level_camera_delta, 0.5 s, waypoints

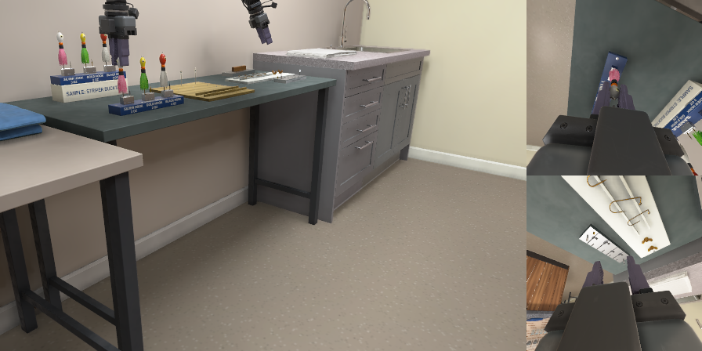R 18 97 2051, 37 91 18, -44 0 90, 45. L -408 129 1250, -1 100 0, -90 0 44, 18. Base. Camera 1099, 1 35 94, 100 -3 0

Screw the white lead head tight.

R500500500500500500500 L499499500500500500514 B500500500
